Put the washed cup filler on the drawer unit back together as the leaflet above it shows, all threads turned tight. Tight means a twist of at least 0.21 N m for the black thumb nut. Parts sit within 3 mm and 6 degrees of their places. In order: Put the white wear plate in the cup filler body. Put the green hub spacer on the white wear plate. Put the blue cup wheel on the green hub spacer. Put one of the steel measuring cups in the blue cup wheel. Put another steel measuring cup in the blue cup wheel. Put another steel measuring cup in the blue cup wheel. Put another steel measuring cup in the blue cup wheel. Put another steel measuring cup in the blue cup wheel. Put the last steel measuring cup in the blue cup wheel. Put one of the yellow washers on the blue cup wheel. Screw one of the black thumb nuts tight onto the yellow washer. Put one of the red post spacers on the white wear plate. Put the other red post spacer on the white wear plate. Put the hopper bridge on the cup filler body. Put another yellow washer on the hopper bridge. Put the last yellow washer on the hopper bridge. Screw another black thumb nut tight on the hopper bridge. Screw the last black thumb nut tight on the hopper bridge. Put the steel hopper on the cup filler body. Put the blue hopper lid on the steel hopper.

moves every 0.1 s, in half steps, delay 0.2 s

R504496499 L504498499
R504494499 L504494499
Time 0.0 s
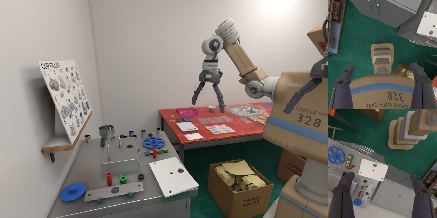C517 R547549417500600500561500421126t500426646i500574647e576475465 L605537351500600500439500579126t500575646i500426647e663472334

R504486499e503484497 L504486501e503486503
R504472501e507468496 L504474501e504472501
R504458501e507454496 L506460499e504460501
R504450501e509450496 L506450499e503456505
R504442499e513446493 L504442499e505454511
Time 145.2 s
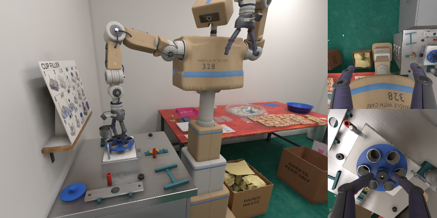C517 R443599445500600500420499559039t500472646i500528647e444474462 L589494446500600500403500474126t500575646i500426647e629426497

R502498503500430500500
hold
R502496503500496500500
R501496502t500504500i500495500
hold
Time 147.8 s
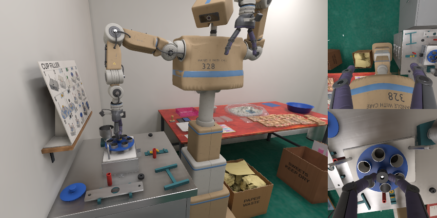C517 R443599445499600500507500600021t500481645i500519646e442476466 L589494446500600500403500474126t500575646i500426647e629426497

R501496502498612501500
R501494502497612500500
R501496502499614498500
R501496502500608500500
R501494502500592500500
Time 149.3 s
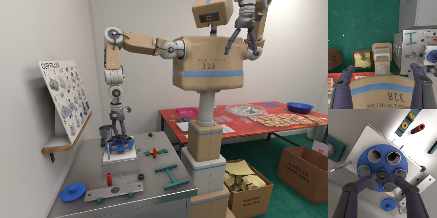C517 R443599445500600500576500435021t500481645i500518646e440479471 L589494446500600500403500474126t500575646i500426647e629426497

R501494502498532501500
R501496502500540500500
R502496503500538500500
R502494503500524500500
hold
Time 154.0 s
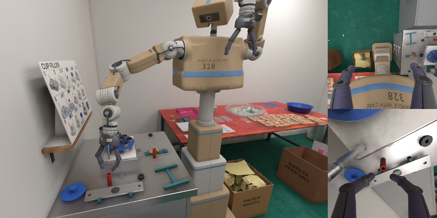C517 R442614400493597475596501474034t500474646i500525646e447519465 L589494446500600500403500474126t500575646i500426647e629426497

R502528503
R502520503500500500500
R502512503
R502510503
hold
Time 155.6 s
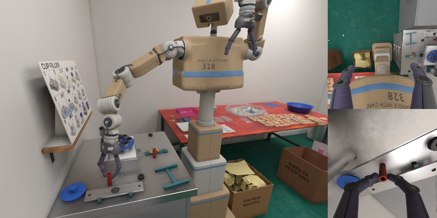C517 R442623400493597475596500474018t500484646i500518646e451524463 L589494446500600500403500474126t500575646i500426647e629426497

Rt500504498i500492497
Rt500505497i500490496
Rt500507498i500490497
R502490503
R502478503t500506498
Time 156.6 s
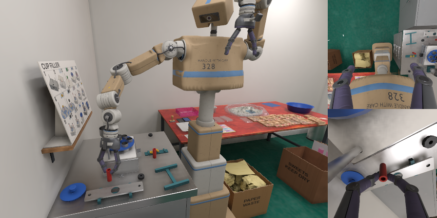C517 R442616400493596475596500473014t500486646i500517646e447519465 L589494446500600500403500474126t500575646i500426647e629426497

R487400532503530498500
R488406537503536498500
R490416540503536498500
R494424545503536498500e502398503
R499436551502536499500
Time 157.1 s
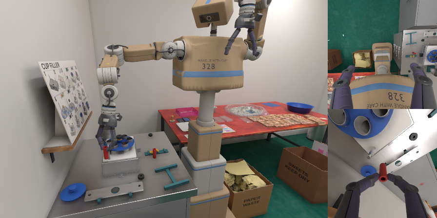C517 R438589407488597479586500450014t500486646i500517646e440488468 L589494446500600500403500474126t500575646i500426647e629426497

R499452548498530501500
R497472540497520502500
R498484527498512501500
hold
hold
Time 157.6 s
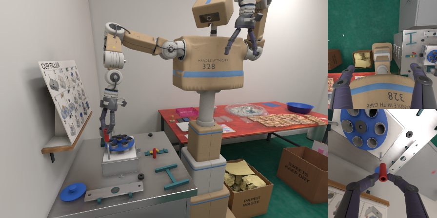C517 R437577418482597481571500430014t500486646i500517646e441472471 L589494446500600500403500474126t500575646i500426647e629426497

hold
hold
R504496505
hold
hold
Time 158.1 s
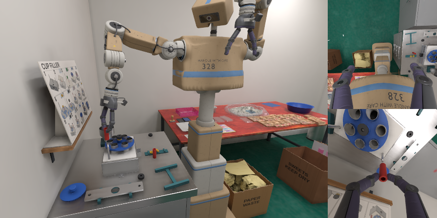C517 R437577419482597482570500429014t500486646i500517646e441472471 L589494446500600500403500474126t500575646i500426647e629426497

hold
R500508503
R500518503498500501500
R500522503
R501520504
R501520504
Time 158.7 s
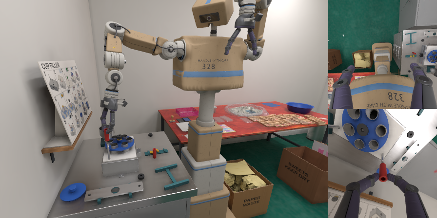C517 R437579419482597482570500429014t500486646i500517646e441473471 L589494446500600500403500474126t500575646i500426647e629426497

R502520503
R502522503
R502528503
R500540503
R501552504
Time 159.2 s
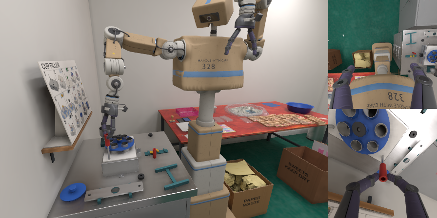C517 R437586419481597482570500429014t500486646i500517646e440480470 L589494446500600500403500474126t500575646i500426647e629426497

R502558503
R502554503
R502542503
R502524503
R502508503
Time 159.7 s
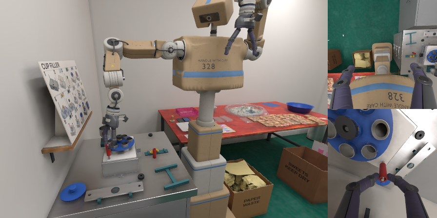C517 R437601419482597482570500429014t500486646i500517646e439494469 L589494446500600500403500474126t500575646i500426647e629426497

R502500503
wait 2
Rt500503499i500495499
Rt500499500i500499500
Rt500498500i500502500
Rt500496500i500504500
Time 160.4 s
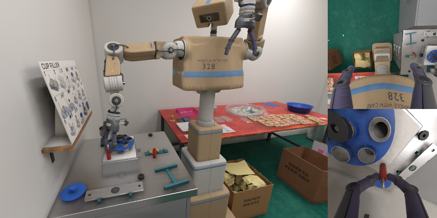C517 R437603419481596481570500429015t500485646i500517647e439495469 L589494446500600500403500474126t500575646i500426647e629426497

Rt500492500i500507500
hold
Ri500502500
Rt500499500
R502490503
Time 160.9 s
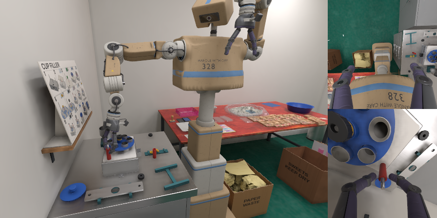C517 R437603419481596481570500429030t500476646i500523647e439495469 L589494446500600500403500474126t500575646i500426647e629426497

R502480503
R504470505t500498500i500502500
R506464508502502499500
R520468517504508495500
R542478529508516491500
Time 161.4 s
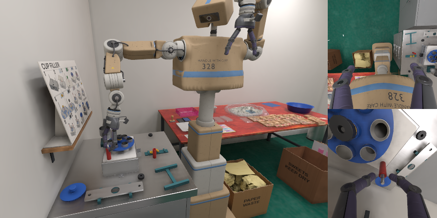C517 R437599419481596482570500429032t500475646i500524647e439492469 L589494446500600500403500474126t500575646i500426647e629426497

R558490544512522486500
R570496552514526482500
R574502554514528482500
R574508552513530480500
R573512550511530479500
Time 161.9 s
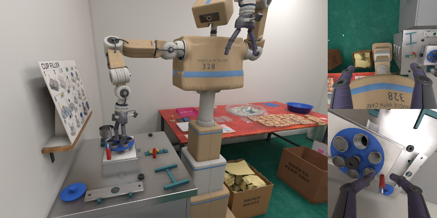C517 R450596428490599492557500418034t500474646i500525647e439489469 L589494446500600500403500474126t500575646i500426647e629426497

R571516547510530480500
R570522542508530481500
R569526538508530481500
R569530535506532481500
R567534535504532482500
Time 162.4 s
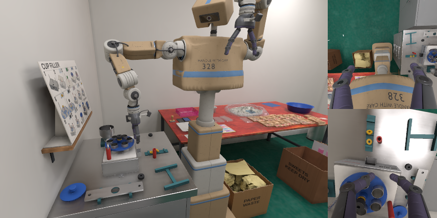C517 R469601440506600502533500405034t500474646i500525647e439493469 L589494446500600500403500474126t500575646i500426647e629426497

R561536537504530482500
R558536537501530482500
R547530532499524486500
R534520525500518490500
R519510516
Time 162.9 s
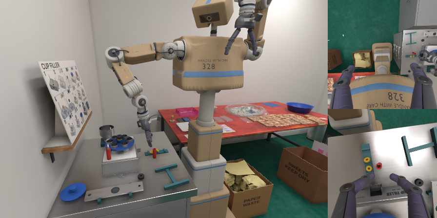C517 R486612449523597501504500400034t500474646i500525647e440503471 L589494446500600500403500474126t500575646i500426647e629426497

R508502507499504498500
hold
hold
hold
hold
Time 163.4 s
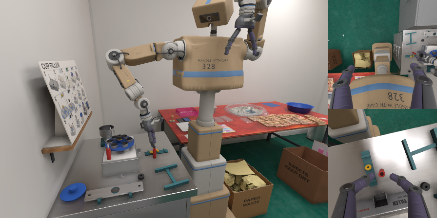C517 R488613451525597500499500400034t500474646i500525647e440504471 L589494446500600500403500474126t500575646i500426647e629427497

R501506504
R501516504
R501526504
R502532503500500497500
R501528502
R501520502
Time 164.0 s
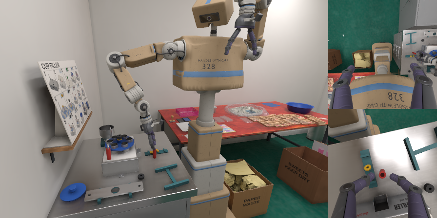C517 R488619451526597500499500400034t500474646i500525647e441509472 L589494446500600500403500474126t500575646i500426647e629427497

R501514502
R501512504
hold
hold
R501496502
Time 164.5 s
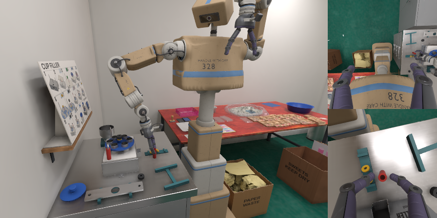C517 R488623451527596500499500400034t500474646i500525647e441513473 L589494446500600500403500474126t500575646i500426647e629426497

Rt500506500i500495500
hold
Rt500506500i500495500
Rt500506500i500495500
Rt500506500i500495500
Rt500506500i500495500
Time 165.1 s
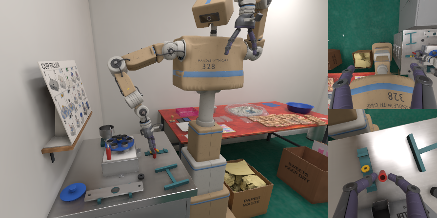C517 R488623451527596500499500400022t500481646i500520647e442513473 L589494446500600500403500474126t500575646i500426647e629427497

Rt500502499i500498499
Rt500504498i500493497
Rt500507497i500489496
hold
R501492502
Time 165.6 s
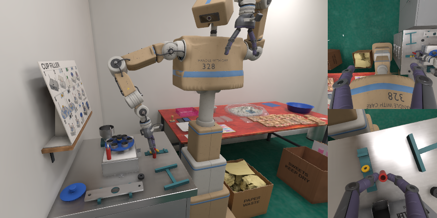C517 R488623451527596500499500400016t500485646i500517647e442513473 L589494446500600500403500474126t500575646i500426647e629427497

R501480502
R497460502498498501500
R488438504
R471424505500496500500
R452418506502494499500
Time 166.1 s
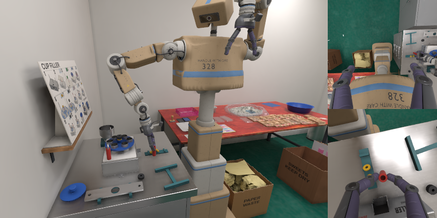C517 R487616451526597499500499400015t500485646i500517646e440505472 L589494446500600500403500474126t500575646i500426647e629427497

R434418510502492499500
R426424511500492497500
R420430513500492497500
R416432516
R414436522500498497500
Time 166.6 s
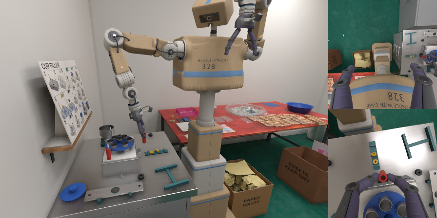C517 R472598453527596502505500400015t500485646i500517646e440481468 L589494446500600500403500474126t500575646i500426647e629427497

R412442526499502496500
R407450530499504496500
R406460531500506497500
R401470532500508500500
R403480531500508503500
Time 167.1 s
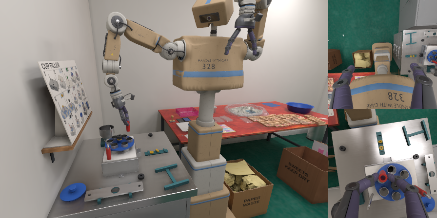C517 R447583459529596501504500400015t500485646i500517646e445461471 L589494446500600500403500474126t500575646i500426647e629426497

R406480528501506504500
R415478527501502504500
R434478520501502504500
R457482513
R479488509500500503500
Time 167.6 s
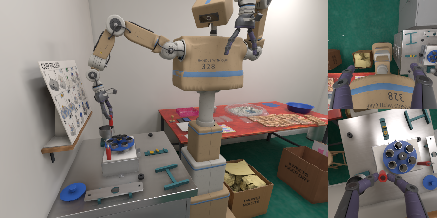C517 R425578465527596500500500400015t500485646i500517646e443463474 L589494446500600500403500474126t500575646i500426647e629426497

hold
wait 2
R501496502
R502496503
R511500504
R521504504
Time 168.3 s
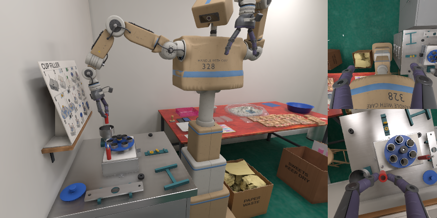C517 R420577466526597500500500400015t500485646i500517646e443463475 L589494446500600500403500474126t500575646i500426647e629426497

R522512503
R518520504
R511522504
R505520504
R502518503
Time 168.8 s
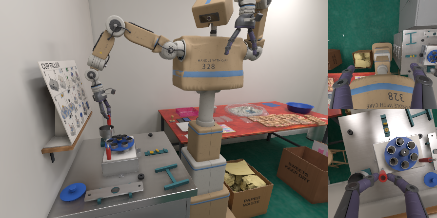C517 R424581466526597500500500400015t500485646i500517646e442465475 L589494446500600500403500474126t500575646i500426647e629426497

R504520502
R502524503
R501532502
R502544503
R502552503498500501500
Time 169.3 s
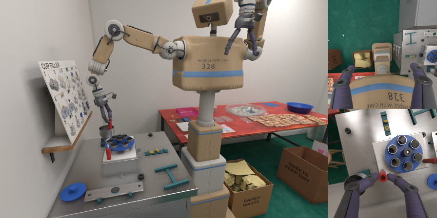C517 R424587466526597500500500400015t500485646i500517646e440471474 L589494446500600500403500474126t500575646i500426647e629426497

R502552503
R502550503
R501536502
R502522503
R501508502
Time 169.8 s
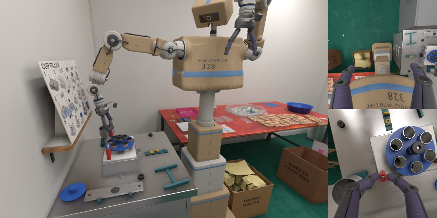C517 R424599466526596500500500400015t500485646i500517646e438481474 L589494446500600500403500474126t500575646i500426647e629426497

hold
hold
R502496503
Rt500505498i500492498
Rt500502499i500497499
Rt500499500i500501500
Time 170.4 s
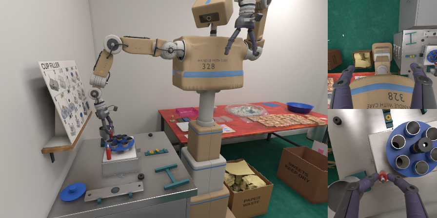C517 R424603466526597500500500400015t500485646i500517646e438485474 L589494446500600500403500474126t500575646i500426647e629426497

Rt500497500i500503500
Rt500495500i500505500
Rt500492500i500506500
Rt500494500i500503500
Rt500497500
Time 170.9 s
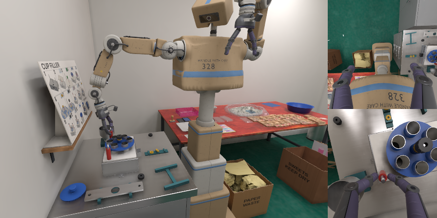C517 R424603466526597500500500400022t500482646i500520647e438484474 L589494446500600500403500474126t500575646i500426647e629426497

R502494503
R502484503
R501468502t500495500i500505500
R508446497500504500500t500483500i500517500
R518432487500508497500t500472500i500528500
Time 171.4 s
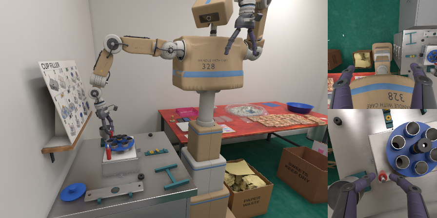C517 R425601466526597500500500400031t500476646i500523647e438482474 L589494446500600500403500474126t500575646i500426647e629426497

R534442462499520496500t500469500i500535500e512452493
R547460437499530496500i500526499e510468493
R554478416501534494500t500487499
R553488405499534496500
R551498399499536498500
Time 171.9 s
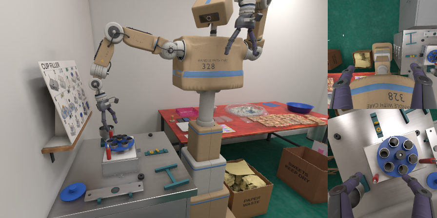C517 R431589458527596496486500401100t500442647i500559648e441471474 L589494446500600500403500474126t500575646i500426647e629426497

R549502400499536498500
R552508403500538500500
R554512409500538503500
R553520417501538504500
R552526423501540504500
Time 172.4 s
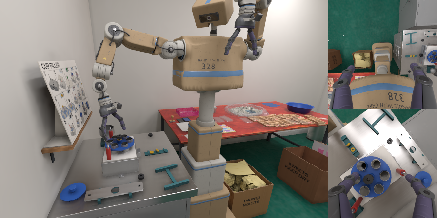C517 R444590432526596487455500411111t500436646i500563647e440475472 L589494446500600500403500474126t500575646i500426647e629426497

R548534431501540502500
R545540433500540500500
R541546439498540501500
R541550441500540503500
R541554444500540503500
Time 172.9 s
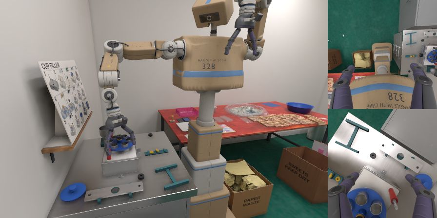C517 R456598411519596481427501432111t500436646i500563647e440496469 L589494446500600500403500474126t500575646i500426647e629426497

R537558447500540503500
R534558449500538503500
R531556454500536503500
R523542465498528501500
R516526478498518501500
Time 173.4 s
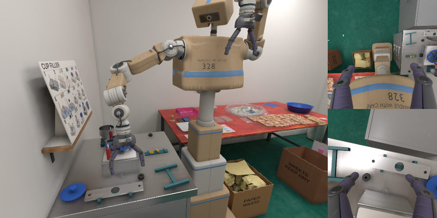C517 R465613396511597477408501462111t500436646i500563647e450520460 L589494446500600500403500474126t500575646i500426647e629426497

R507510492
hold
hold
hold
R501496502
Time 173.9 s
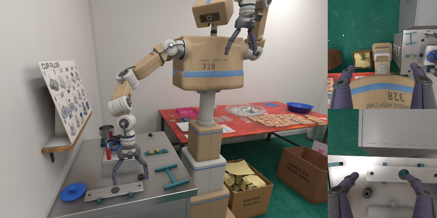C517 R468620390507597475403500475111t500436646i500563647e457527456 L589494446500600500403500474126t500575646i500426647e629426497

hold
R502500503
R501508504
R501520504
R500530503
